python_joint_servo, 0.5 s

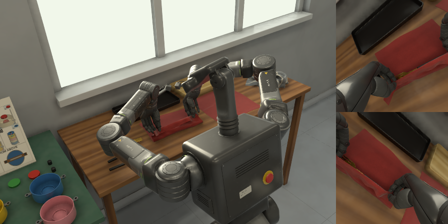R joints 122 43 -113 92 -80 73 -132, 538 -211 41, -48 6 -87, 87 0 -48, 0, tips 16 45 122, 21 57 125, 4 54 124, -13 52 122, -28 54 109. L joints 99 12 -78 76 78 -94 64, 549 -14 44, -48 -6 -87, -88 0 48, 0, tips 17 -44 122, 22 -57 125, 4 -55 124, -12 -53 122, -28 -55 109. Torso joints 147. Base. Camera -510 584 937, 71 -44 -55, -56 -83 -6
right.servo_j([2.130, 0.754, -1.969, 1.611, -1.404, 1.273, -2.301])
right.gripper.move(0.000)
right.move_thumb(0.016, 0.045, 0.122)
right.move_index(0.021, 0.057, 0.125)
right.move_middle(0.004, 0.054, 0.124)
right.move_ring(-0.013, 0.052, 0.122)
right.move_little(-0.028, 0.054, 0.109)
left.servo_j([1.731, 0.208, -1.368, 1.332, 1.357, -1.632, 1.123])
left.gripper.move(0.000)
left.move_thumb(0.017, -0.044, 0.122)
left.move_index(0.022, -0.057, 0.125)
left.move_middle(0.004, -0.055, 0.124)
left.move_ring(-0.012, -0.053, 0.122)
left.move_little(-0.028, -0.055, 0.109)
torso.move(0.147)
base.move(0.000, 0.000, 0.000)

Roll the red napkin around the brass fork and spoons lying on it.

right.servo_j([2.106, 0.719, -1.961, 1.534, -1.382, 1.286, -2.344])
right.move_thumb(0.017, 0.055, 0.118)
right.move_index(0.021, 0.049, 0.123)
right.move_middle(0.004, 0.053, 0.124)
right.move_ring(-0.013, 0.053, 0.122)
right.move_little(-0.028, 0.055, 0.109)
left.servo_j([1.729, 0.181, -1.365, 1.241, 1.363, -1.628, 1.072])
left.move_thumb(0.017, -0.053, 0.118)
left.move_index(0.021, -0.049, 0.122)
left.move_middle(0.004, -0.054, 0.123)
left.move_ring(-0.012, -0.054, 0.122)
